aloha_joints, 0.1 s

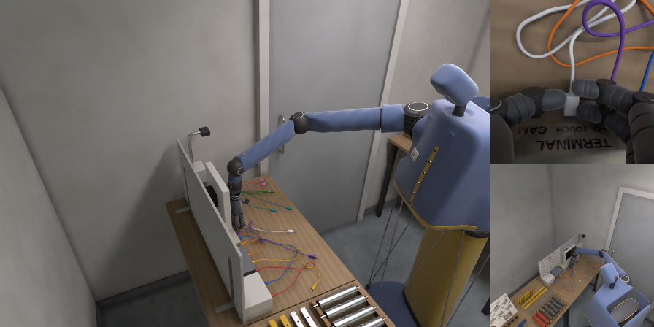R joints 81 25 -100 60 -66 5 14, 967 -185 36, 4 17 -99, -38 92 14, 7, tips 0 -18 159, 15 8 161, -15 16 160. Torso joints 799. Base. Camera 973 1209 1389, -4 -83 -56, -100 7 -3
[1.406, 0.437, -1.739, 1.040, -1.156, 0.095, 0.237, 0.05, 0.000, -0.018, 0.159, 0.015, 0.008, 0.161, -0.015, 0.016, 0.160, 0.799, 0.000, 0.000, 0.000]

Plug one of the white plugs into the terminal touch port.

[1.408, 0.414, -1.743, 0.999, -1.156, 0.107, 0.224, 0.00, 0.000, 0.000, 0.148, 0.015, -0.006, 0.152, -0.015, 0.001, 0.152, 0.799, 0.000, 0.000, 0.001]
